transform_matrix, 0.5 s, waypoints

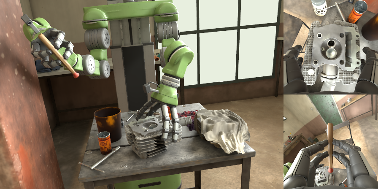R 734 -256 353, 87 42 -26, 25 -83 -50, 7, tips 18 -12 146, 18 11 146, -18 11 145, -18 -12 145. L 692 -8 77, 16 -41 -90, -93 -36 0, 126, tips 19 88 138, 18 -82 141, -18 -85 140, -18 88 138. Base. Camera 1329 -97 398, -95 9 -29, 12 99 -9
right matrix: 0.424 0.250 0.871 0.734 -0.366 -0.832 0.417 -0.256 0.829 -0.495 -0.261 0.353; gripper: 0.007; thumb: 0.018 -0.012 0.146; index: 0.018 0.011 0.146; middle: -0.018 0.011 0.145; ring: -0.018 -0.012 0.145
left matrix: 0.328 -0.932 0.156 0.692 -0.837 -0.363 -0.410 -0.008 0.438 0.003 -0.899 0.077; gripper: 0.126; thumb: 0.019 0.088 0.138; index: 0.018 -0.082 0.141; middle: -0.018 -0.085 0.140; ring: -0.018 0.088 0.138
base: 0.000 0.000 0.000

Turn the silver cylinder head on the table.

right matrix: 0.420 0.254 0.871 0.734 -0.361 -0.834 0.417 -0.256 0.833 -0.490 -0.258 0.354; gripper: 0.000; thumb: 0.018 0.013 0.133; index: 0.018 -0.025 0.123; middle: -0.018 -0.023 0.124; ring: -0.017 0.025 0.120
left matrix: 0.328 -0.931 0.162 0.689 -0.834 -0.366 -0.414 0.000 0.444 0.000 -0.896 0.093; thumb: 0.018 0.087 0.138; index: 0.018 -0.087 0.138; middle: -0.018 -0.088 0.138; ring: -0.018 0.087 0.138
